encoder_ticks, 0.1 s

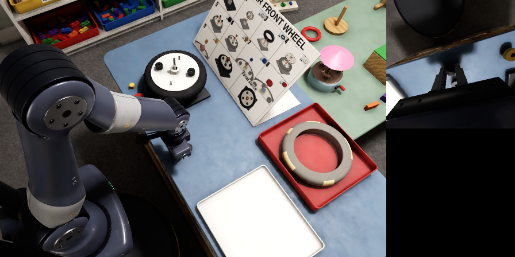R joints -11 28 113 0 40 11, 385 65 21, -1 0 -100, 0 100 0, 24. Torso joints 412. Base. Camera 249 -266 843, 24 41 -88, 86 -51 0
1922,2364,3332,2051,2502,2171,24,412,0,0,2048

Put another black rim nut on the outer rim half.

1905,2339,3304,2050,2555,2138,0,412,0,0,2048
